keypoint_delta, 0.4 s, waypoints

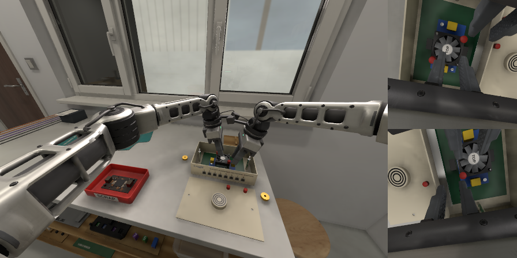R 158 336 381, -31 95 8, 24 0 97, 23. L 112 335 431, 30 95 -7, -24 0 -97, 23. Base. Camera 428, 0 48 88, 100 0 0

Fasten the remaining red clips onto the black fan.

R530509427501500499501500499 L513506399501500499501500499 B500500500
